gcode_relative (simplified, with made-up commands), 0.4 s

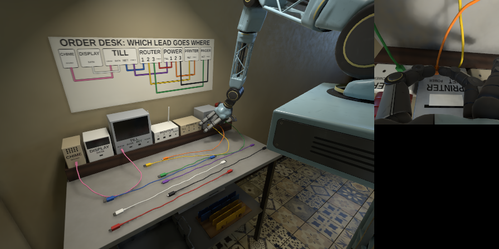R 722 -340 895, 47 -6 -88, 15 99 1, 5, tips 0 -15 157, 30 126 155, 0 13 160, -30 126 156. Base. Camera 67 530 1366, 68 -62 -40, -68 -73 -2

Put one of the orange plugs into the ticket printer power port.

G91 G1 X6.9 Y-0.6 Z0.1 A0.0 B0.0 C0.0 S0.0
